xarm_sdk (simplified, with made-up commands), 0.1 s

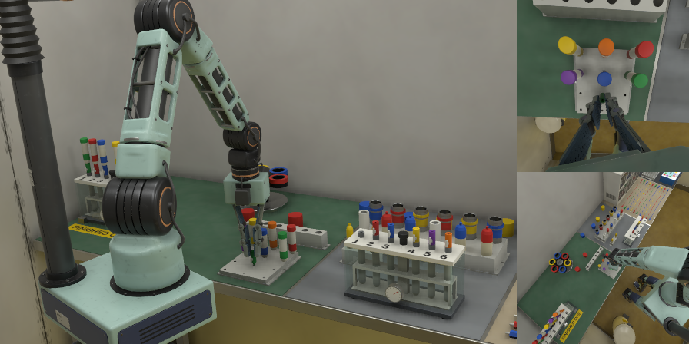R 398 138 924, 0 0 -100, 57 -82 0, 11. Base. Camera -589 -1055 1640, 62 72 -32, 74 -67 -7
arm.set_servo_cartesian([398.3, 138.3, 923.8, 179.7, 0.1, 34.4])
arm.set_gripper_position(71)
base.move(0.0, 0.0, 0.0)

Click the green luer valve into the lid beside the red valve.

arm.set_servo_cartesian([398.8, 137.0, 955.8, 179.8, 0.2, 34.4])
arm.set_gripper_position(0)
base.move(0.1, 0.1, 0.0)
